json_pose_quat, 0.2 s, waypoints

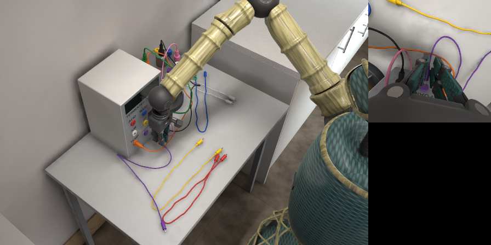R 717 -64 77, 4 -1 -100, 31 95 0, 12. Base. Camera 357 805 1283, 19 -62 -76, -95 -31 2
{"arm": {"position": [0.717, -0.064, 0.077], "rotation": [0.020, 0.158, 0.987, -0.002], "gripper": 0.012}, "base": [0.000, 0.000, 0.000]}

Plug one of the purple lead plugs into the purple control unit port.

{"arm": {"position": [0.719, -0.065, 0.077], "rotation": [0.019, 0.158, 0.987, -0.002], "gripper": 0.000}}
